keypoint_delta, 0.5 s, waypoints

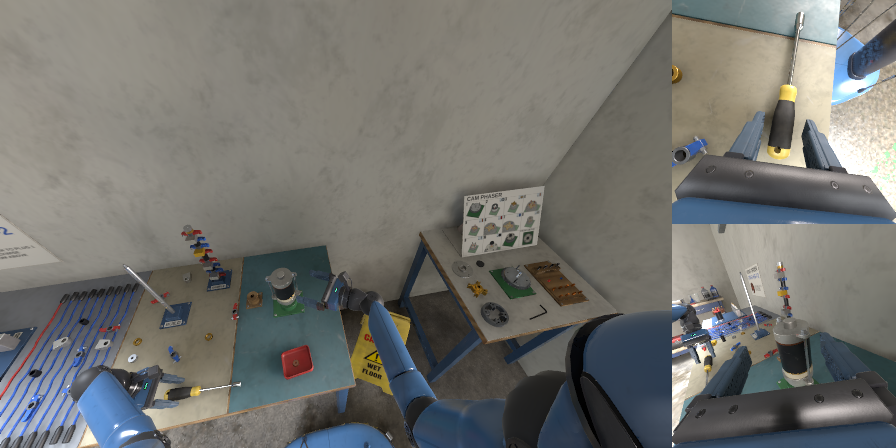R -98 721 431, -94 9 33, 33 0 95, 94. L -501 900 164, 49 87 8, 16 0 -99, 52. Base. Camera 939, 0 70 71, 100 0 0

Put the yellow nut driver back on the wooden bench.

R500500500 L500450499501499501501499501 B500500500
